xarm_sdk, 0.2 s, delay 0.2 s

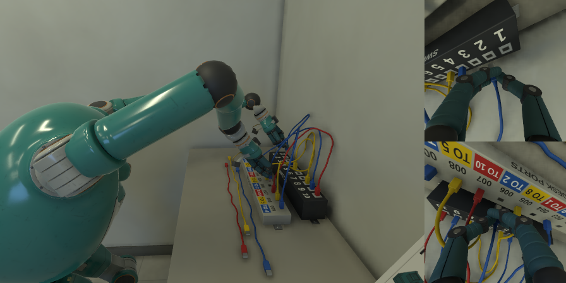R 643 -66 92, 59 -13 -80, -14 96 -25, 0, tips 0 -7 142, 12 -5 142, -12 14 147. L 810 85 127, 55 -28 -78, 65 73 20, 0, tips 0 9 144, 12 2 142, -12 -14 147. Base. Camera 226 -723 479, 29 90 -33, 95 -31 -1
right.set_servo_cartesian([642.9, -65.6, 91.9, -162.4, 33.1, -162.0])
right.set_gripper_position(0)
right.move_thumb(0.0, -7.2, 141.8)
right.move_index(11.5, -5.0, 142.3)
right.move_middle(-11.5, 14.4, 147.4)
left.set_servo_cartesian([809.6, 84.9, 127.2, 165.6, 35.9, 129.5])
left.set_gripper_position(0)
left.move_thumb(0.0, 9.2, 144.4)
left.move_index(11.5, 2.5, 142.4)
left.move_middle(-11.5, -13.9, 147.4)
base.move(0.0, 0.0, 0.0)

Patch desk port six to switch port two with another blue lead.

right.set_servo_cartesian([643.5, -67.0, 83.4, -164.6, 35.7, -159.2])
right.move_thumb(0.0, 17.9, 125.3)
right.move_index(11.5, -20.9, 131.4)
right.move_middle(-11.5, -14.7, 131.8)
left.set_servo_cartesian([809.0, 84.3, 118.0, 164.8, 35.3, 129.0])
left.move_thumb(0.0, -2.0, 139.2)
left.move_index(11.5, 5.9, 141.0)
left.move_middle(-11.5, 5.2, 139.3)
base.move(0.1, 0.0, 0.0)
